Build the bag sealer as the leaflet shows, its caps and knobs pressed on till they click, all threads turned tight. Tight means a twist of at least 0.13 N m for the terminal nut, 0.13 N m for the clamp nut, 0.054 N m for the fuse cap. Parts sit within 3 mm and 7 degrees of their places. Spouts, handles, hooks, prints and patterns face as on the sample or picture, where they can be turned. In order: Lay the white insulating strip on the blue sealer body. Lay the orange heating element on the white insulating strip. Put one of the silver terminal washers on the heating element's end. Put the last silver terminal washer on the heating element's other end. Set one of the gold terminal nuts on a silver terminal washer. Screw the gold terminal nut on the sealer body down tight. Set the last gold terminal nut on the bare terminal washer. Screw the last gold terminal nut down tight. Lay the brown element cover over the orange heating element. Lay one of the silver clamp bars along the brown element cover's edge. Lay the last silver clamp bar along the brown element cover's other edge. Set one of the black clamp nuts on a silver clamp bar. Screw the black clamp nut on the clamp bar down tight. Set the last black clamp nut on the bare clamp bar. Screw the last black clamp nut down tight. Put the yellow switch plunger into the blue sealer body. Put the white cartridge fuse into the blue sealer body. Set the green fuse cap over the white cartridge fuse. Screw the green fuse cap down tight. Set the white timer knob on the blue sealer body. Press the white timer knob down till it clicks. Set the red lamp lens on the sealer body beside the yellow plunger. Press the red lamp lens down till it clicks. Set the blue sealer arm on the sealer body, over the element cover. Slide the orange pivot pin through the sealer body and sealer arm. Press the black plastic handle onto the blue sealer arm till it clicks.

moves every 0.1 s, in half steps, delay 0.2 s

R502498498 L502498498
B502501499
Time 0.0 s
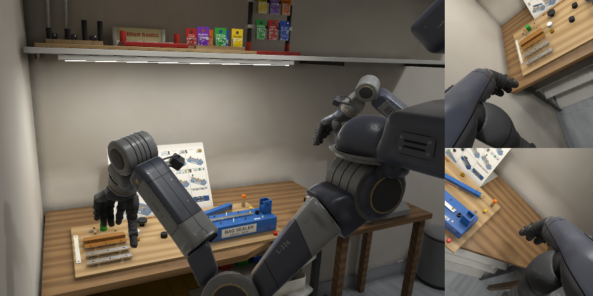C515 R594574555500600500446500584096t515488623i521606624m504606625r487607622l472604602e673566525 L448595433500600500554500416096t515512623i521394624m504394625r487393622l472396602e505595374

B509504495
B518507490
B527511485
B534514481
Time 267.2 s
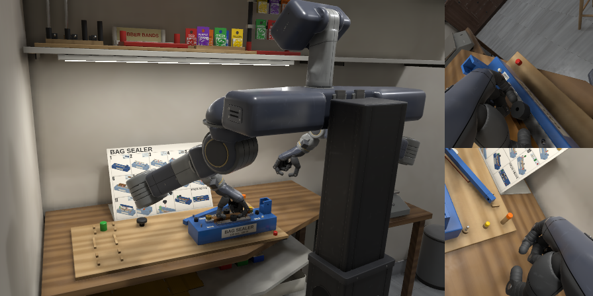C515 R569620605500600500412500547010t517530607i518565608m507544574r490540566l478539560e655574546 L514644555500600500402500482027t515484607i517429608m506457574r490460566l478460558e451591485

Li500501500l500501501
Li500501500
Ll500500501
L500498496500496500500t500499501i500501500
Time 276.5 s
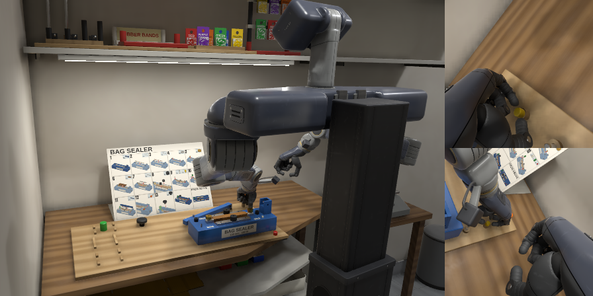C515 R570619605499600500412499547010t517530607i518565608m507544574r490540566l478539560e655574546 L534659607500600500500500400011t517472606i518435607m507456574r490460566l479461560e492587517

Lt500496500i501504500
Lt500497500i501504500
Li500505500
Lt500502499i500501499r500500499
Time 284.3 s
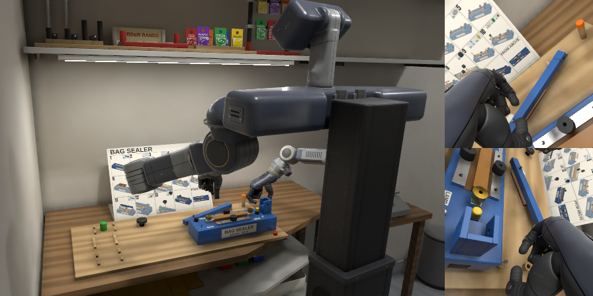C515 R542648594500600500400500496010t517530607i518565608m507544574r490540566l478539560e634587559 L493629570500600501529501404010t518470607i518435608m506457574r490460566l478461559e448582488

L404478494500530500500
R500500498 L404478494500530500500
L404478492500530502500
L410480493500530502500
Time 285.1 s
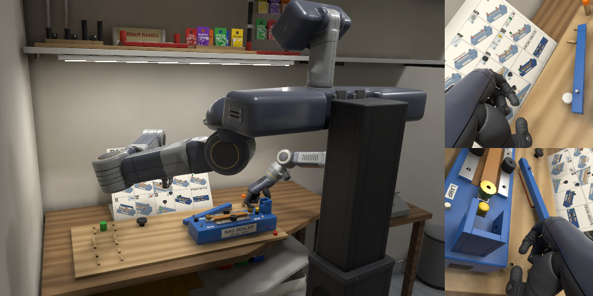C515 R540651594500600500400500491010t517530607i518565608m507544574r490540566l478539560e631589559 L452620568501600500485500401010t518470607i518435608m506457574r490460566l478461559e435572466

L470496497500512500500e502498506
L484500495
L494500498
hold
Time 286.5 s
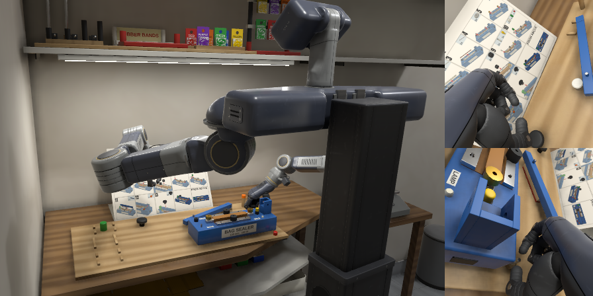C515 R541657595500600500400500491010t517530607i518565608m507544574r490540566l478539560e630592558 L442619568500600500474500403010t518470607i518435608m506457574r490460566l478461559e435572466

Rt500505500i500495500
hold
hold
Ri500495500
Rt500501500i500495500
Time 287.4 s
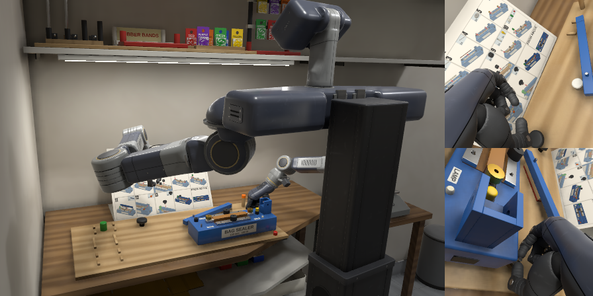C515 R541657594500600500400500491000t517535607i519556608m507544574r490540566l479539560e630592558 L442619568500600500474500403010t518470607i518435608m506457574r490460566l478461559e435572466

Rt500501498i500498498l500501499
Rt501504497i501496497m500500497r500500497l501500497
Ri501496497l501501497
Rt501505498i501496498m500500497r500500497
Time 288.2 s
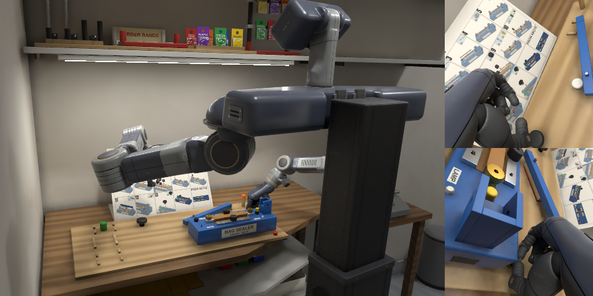C515 R541657594500600500400500491000t518537606i519554608m507544570r490540562l479540556e630592558 L442619568500600500474500403010t518470607i518435608m506457574r490460566l478461559e435572466

R473428479500526500500
R451430464500532500500i500495498m500500497r500501497l500501498
R432448449500534500500
R418464441500536500500m500500497
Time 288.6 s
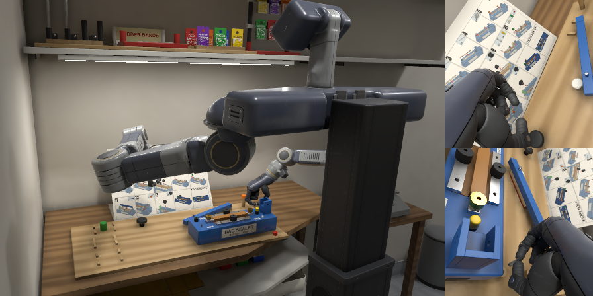C515 R538646593500600500400500503000t518537606i519553608m507544567r490540559l479540553e633587560 L442619568500600500474500403010t518470607i518435608m506457574r490460566l478461559e435572466

R414472437500536500500m500501498r499501499l500501499
R414478437500536500500
R414482439500538500500e405522518
R414486439500538502500r500502499e393520514
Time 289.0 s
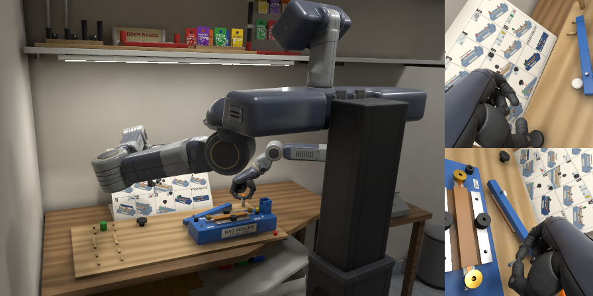C515 R521636580500600500404500529000t518537606i519553608m507544563r490541557l479541552e624585566 L442619568500600500474500403010t518470607i518435608m506457574r490460566l478461559e435572466

R414490437500536502500e386518506
R416496439500534500500e380516498
R420500443500534500500e380510488
R428504447500530502500e393506480
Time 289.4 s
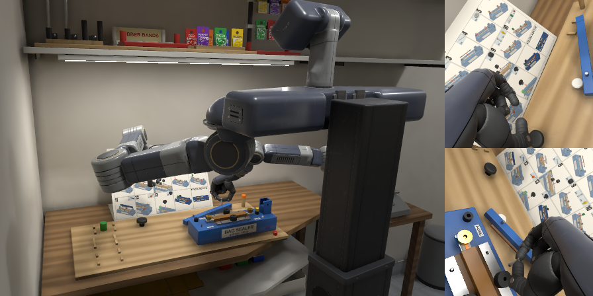C515 R501633567500600500416500554000t518537606i519553608m507545563r490543556l478542551e601590569 L442619568500600500474500403010t518470607i518435608m506457574r490460566l478461559e435572466

R442510456500524502500e413502477 L502498498
R461516467500518500500
R479518479500514500500
R490514492500508502500
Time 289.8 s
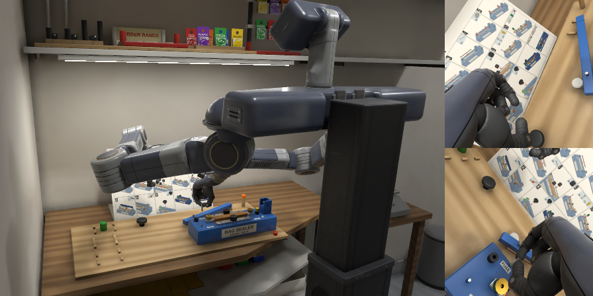C515 R485635556500600500430500572000t518537606i519553608m507545563r490543556l478542551e577591565 L442619568500600500474500403010t518470607i518435608m506457574r490460566l478461559e435572466

R498506498
hold
R504498498502500500500
hold
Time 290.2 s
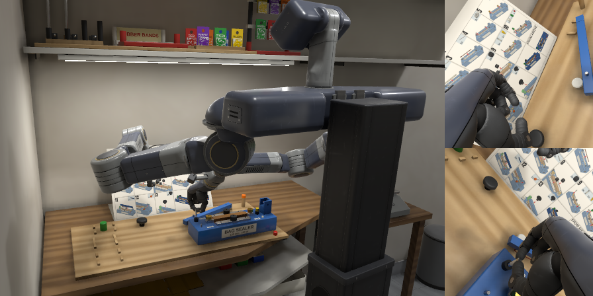C515 R481638553500600500436500576000t518537606i519553608m507545563r490543556l478542551e572592562 L442619568500600500474500403010t518470607i518435608m506457574r490460566l478461559e435572466

R502498498500500500500
R502502502502500504500
R504508504510500512500
R506508504511500514500
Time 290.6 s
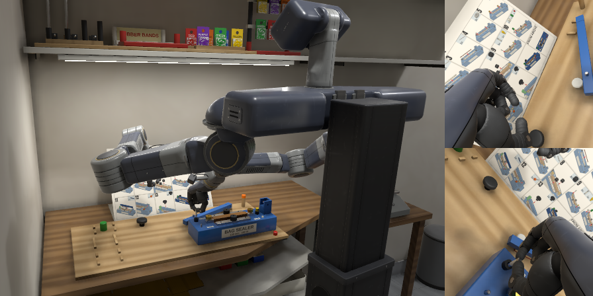C515 R481638553500600500436500577000t518537606i519553608m507545563r490543556l478542551e572592562 L442619568500600500474500403010t518470607i518435608m506457574r490460566l478461559e435572466

R506504502506500508500
hold
hold
hold
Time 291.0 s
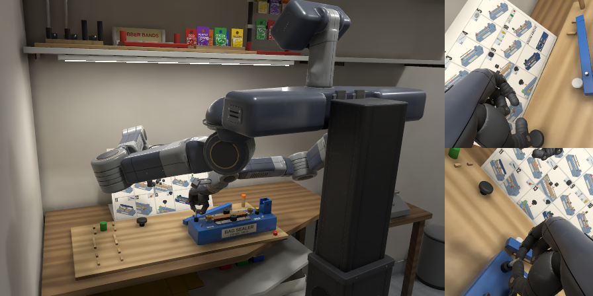C515 R481639554492600506436490576000t518537606i519553608m507545563r490543556l478542551e575595562 L442619568500600500474500403010t518470607i518435608m506457574r490460566l478461559e435572466

hold
R504498500
hold
R504498500
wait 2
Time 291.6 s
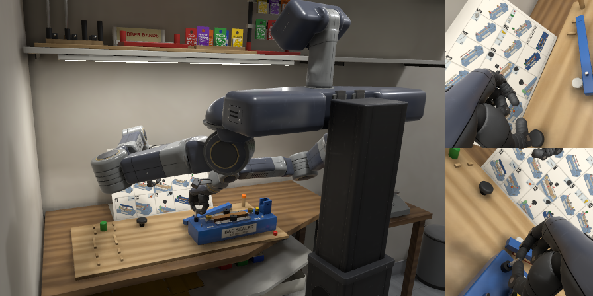C515 R482639554492600506436491576000t518537606i519553608m507545563r490543556l478542551e576595562 L442619568500600500474500403010t518470607i518435608m506457574r490460566l478461559e435572466

R502500498
R502502498500500502500t500503499i501495496
R502506498
R504508498
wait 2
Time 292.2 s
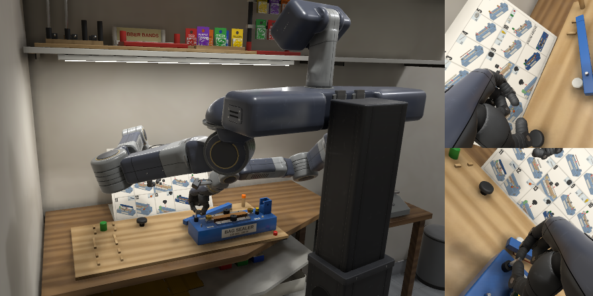C515 R481640554492599506436490576000t517536606i519553607m507545563r490543556l478542551e576595561 L442619568500600500474500403010t518470607i518435608m506457574r490460566l478461559e435572466

hold
R502504498
R502508498
R502508498
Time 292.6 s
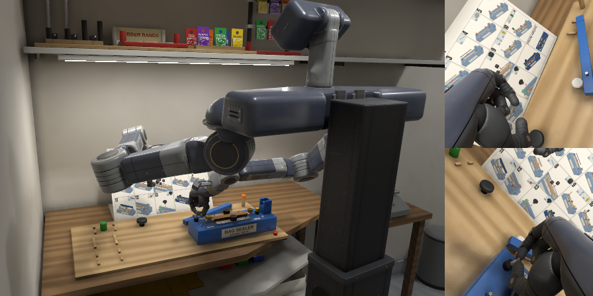C515 R482641554492599506436490576000t517536606i519553607m507545563r490543556l478542551e576596561 L442619568500600500474500403010t518470607i518435608m506457574r490460566l478461559e435572466

R502506500
hold
R504500498
R504500498
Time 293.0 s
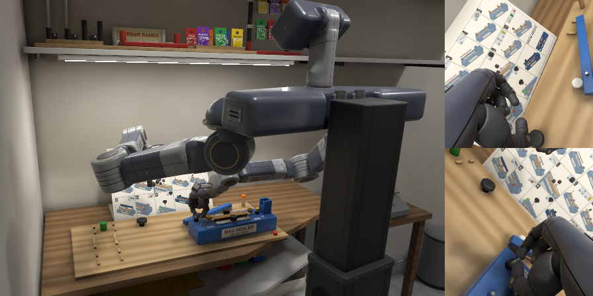C515 R481643554492599506436490576000t517536606i519553607m507545563r490543556l478542551e576596561 L442619568500600500474500403010t518470607i518435608m506457574r490460566l478461559e435572466

hold
Rt501503499i501497499
Rt500501500i500499500
Rt500499500i500501500
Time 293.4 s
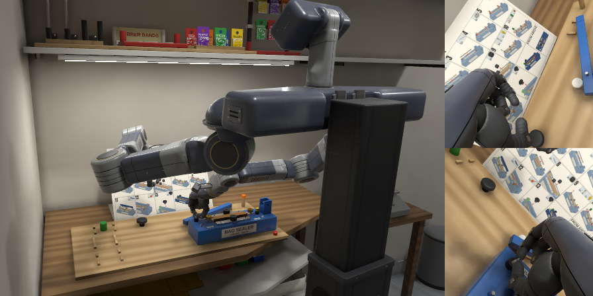C515 R482643554492599506436490576000t517536606i519553607m507545563r490543556l478542551e577597560 L442619568500600500474500403010t518470607i518435608m506457574r490460566l478461559e435572466

Rt500498500i500502500
Rt500496500i500503499
Rt500495501i499504499
Rt500497500i499504500m500500501
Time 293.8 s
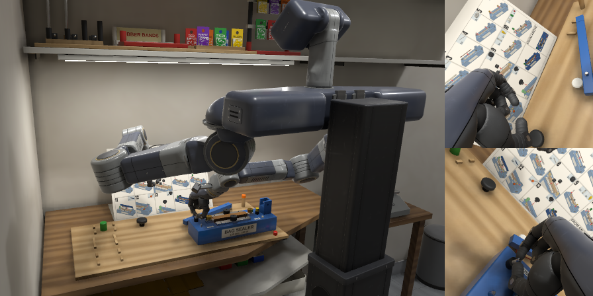C515 R482643554492599506436490576000t517535606i519554608m507545563r490543556l478542551e577597560 L442619568500600500474500403010t518470607i518435608m506457574r490460566l478461559e435572466

Rt500500499i499505501m500499505r500499502l500500503
Rt500501500m500498507r500498506l500499504
Rm500498508r500498504l501498506
Rm500500506r500498506l500499503
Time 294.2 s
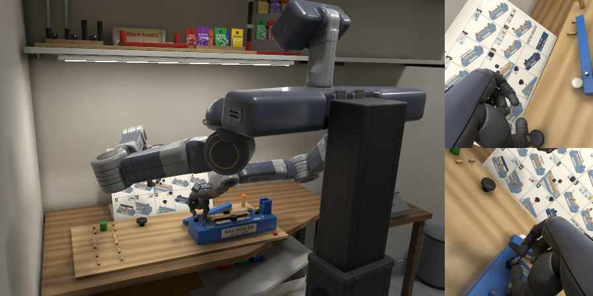C515 R482643554492599506436490576006t517531606i518559607m507545564r490543556l478542552e577597560 L442619568500600500474500403010t518470607i518435608m506457574r490460566l478461559e435572466

Rr500499505
Rl500500502
Rm499500501
Rr500500501
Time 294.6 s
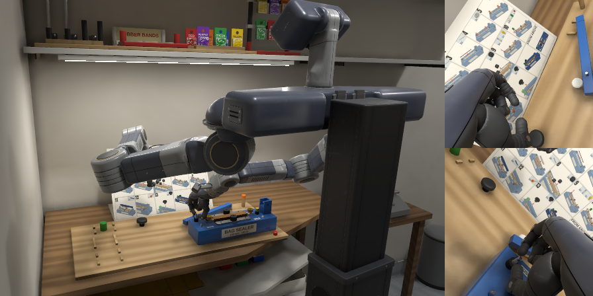C515 R482643554492599506436490576006t517532607i518561608m507543573r490540563l478540557e577597560 L442619568500600500474500403010t518470607i518435608m506457574r490460566l478461559e435572466

R504494500m500500501r500500501 L500500498t499504500i499497499
R512482508500496500500l501499501e512488512 L482510495500492502500t499508501i499493499
R523470519498492498500e527482523 L460522493500484500500
R545464536498486498500e555482528 L442536488500476500500t500505500
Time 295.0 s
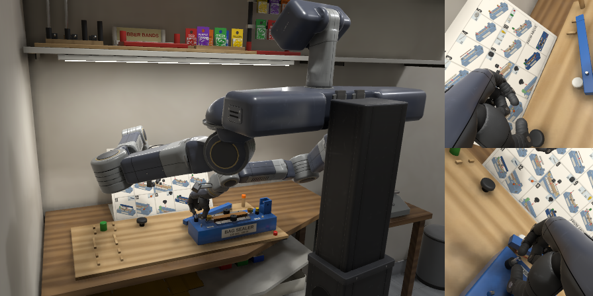C515 R482642554492599506436490576006t517532607i518561608m506543574r490540566l478540558e577597561 L441620568500600500475500403012t517472607i517434608m506457574r490460566l478461559e435572466

R562464552498480498500e583480529 L428546485500470500500
R570466561498478498500e593474527 L421548485500466500500
R572468561498478496500e593470522 L419550485500464502500
R574470561498478496500e591466515 L419550483500464502500
